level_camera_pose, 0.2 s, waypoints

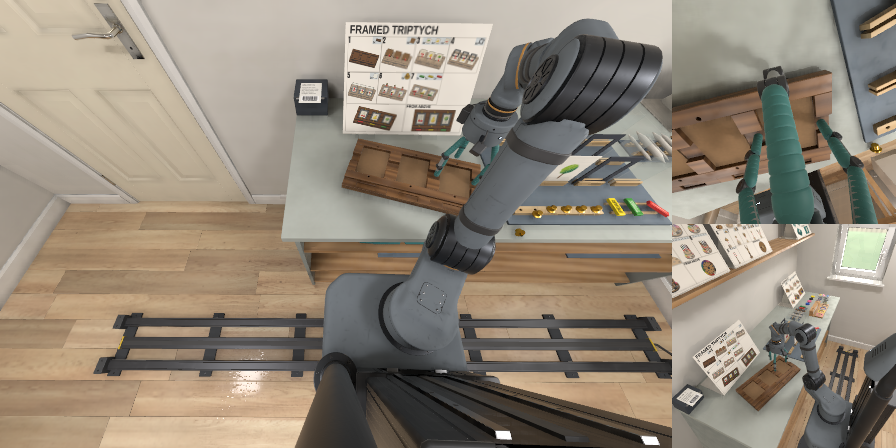R 373 539 471, 0 100 -1, 98 0 22, 113. Base. Camera 565, 0 89 47, 100 0 0
R593635368500600499598500522113 B500500500

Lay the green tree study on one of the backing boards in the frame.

R594632368
